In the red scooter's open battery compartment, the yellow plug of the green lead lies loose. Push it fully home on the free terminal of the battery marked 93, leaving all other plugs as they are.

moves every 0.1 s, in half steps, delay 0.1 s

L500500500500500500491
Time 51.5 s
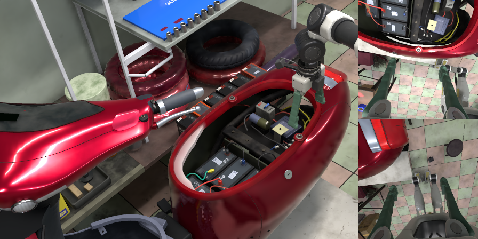C543 R658756586500600500574500567124e701666644 L564761516500600500574500567124e595664451

L486500503500496500500
L463502506500492500473
L435508510500486500500
L413514511500482500471
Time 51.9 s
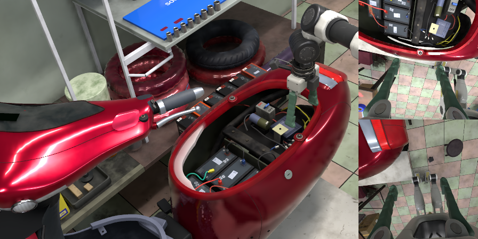C543 R658756586500600500574500567124e701666644 L559762517500600500571500570101e593664453

L403522513500478500500
L403530513499476502470
L406538512501476503500
L410544512501476503468
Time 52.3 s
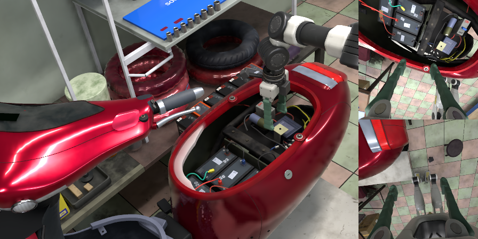C543 R658756586500600500574500567124e701666644 L538767519501600500558500581064e585666464

L413552511501476503500
L415560510501476503473
L420564510502474505500
L423568509505474509500
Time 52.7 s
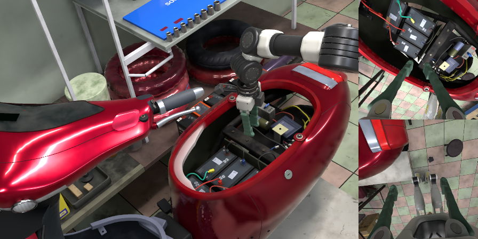C543 R658756587500600500574500567124e701666644 L519779522501600500543499590025e575673476

L427572508505474509500
L430576507505474509500
L431578508507472509500
L434580507507470509500
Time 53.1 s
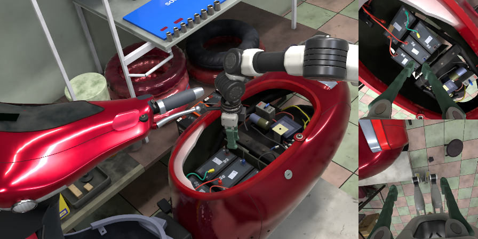C543 R658756586500600500574500567124e701666644 L503795523496600503524498597021e567685484

L437580506506470511500
L439580505504468510500
L446572503505470509500
L455558503503474508500
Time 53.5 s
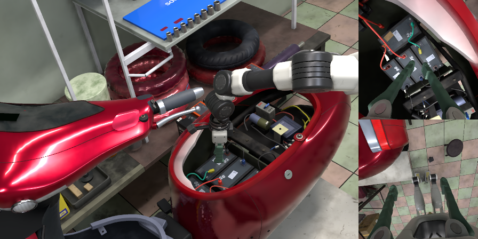C543 R658756586500600500574500567124e701666644 L490812524489599504501496600021e561699490

L467540501502480505500
L480526502501486503500
L489514500501490503500
hold
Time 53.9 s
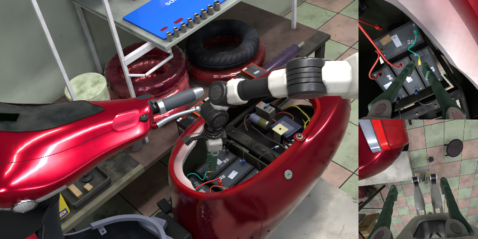C543 R658756586500600500574500567124e701666644 L483821524486599503487495599021e558709496

L500500500e498506490
hold
hold
L499502502500500500497
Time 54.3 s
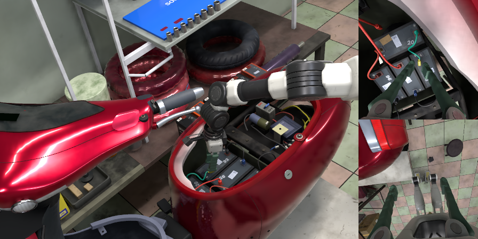C543 R658756586500600500574500567124e701666644 L483821524485599503486495599021e558710495

L493510501500498500500
L486520503500496500500e496532516
L485528505500492500500
L486530503500490500500
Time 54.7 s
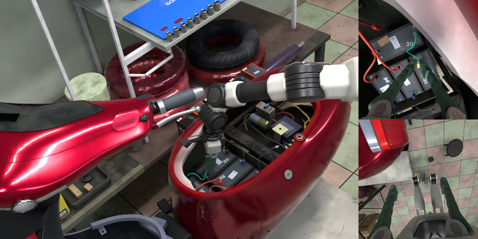C543 R658756586500600500574500567124e701666644 L481824525485599503484495599018e557713497

L488526502500492500500
L493520501e500528511
L497516501
L498512499
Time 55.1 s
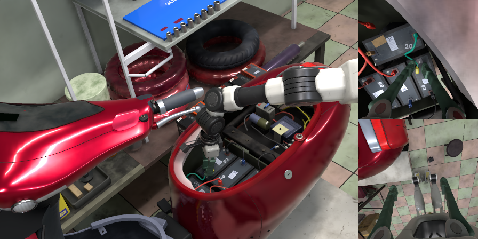C543 R658756587500600500574500567124e701666644 L479829525486599502479495598018e557720501

hold
hold
L500500500500500500482
hold
